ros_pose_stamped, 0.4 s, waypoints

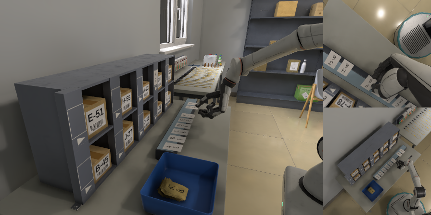R 615 -206 103, 86 20 -47, -45 -11 -88, 16, tips 21 48 176, 33 85 178, 9 85 178, -14 57 94, -30 56 85. Base. Camera 286 750 485, 48 -80 -36, -85 -52 1
pose: {position: {x: 0.6151, y: -0.2056, z: 0.1031}, orientation: {x: -0.673, y: 0.531, z: -0.322, w: 0.403}}
gripper: {position: 0.0157}
thumb: {thumb_x: 0.0215, thumb_y: 0.0480, thumb_z: 0.1764}
index: {index_x: 0.0335, index_y: 0.0846, index_z: 0.1781}
middle: {middle_x: 0.0089, middle_y: 0.0853, middle_z: 0.1777}
ring: {ring_x: -0.0137, ring_y: 0.0572, ring_z: 0.0939}
little: {little_x: -0.0299, little_y: 0.0556, little_z: 0.0850}
base: {forward: 0.0000, left: 0.0000, turn_left: 0.000}

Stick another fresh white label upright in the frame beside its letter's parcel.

pose: {position: {x: 0.6206, y: -0.2055, z: 0.0623}, orientation: {x: -0.672, y: 0.530, z: -0.322, w: 0.405}}
gripper: {position: 0.0167}
thumb: {thumb_x: 0.0214, thumb_y: 0.0480, thumb_z: 0.1764}
index: {index_x: 0.0338, index_y: 0.0852, index_z: 0.1781}
middle: {middle_x: 0.0089, middle_y: 0.0854, middle_z: 0.1777}
ring: {ring_x: -0.0138, ring_y: 0.0575, ring_z: 0.0929}
little: {little_x: -0.0304, little_y: 0.0558, little_z: 0.0840}
base: {forward: 0.0001, left: -0.0005, turn_left: 0.000}
